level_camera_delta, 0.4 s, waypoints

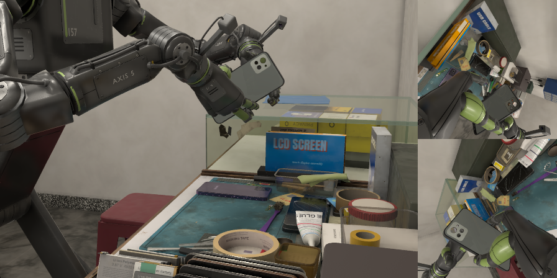R 61 101 966, 30 5 95, 53 82 -21, 76, tips 16 3 125, 23 96 127, 6 93 125, -10 43 55, -22 42 51. L 110 79 1027, -29 0 -96, -55 -82 16, 96, tips 15 12 123, 23 -103 125, 6 -105 125, -10 -40 66, -21 -39 60. Base. Camera 349, 0 21 98, 100 1 0

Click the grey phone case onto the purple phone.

R500500499500500500485t499522499i499495501m500486499r500500500l500500500 L512495559518508459500t500499500i500497499m500500500r500500500l500500500 B500500500
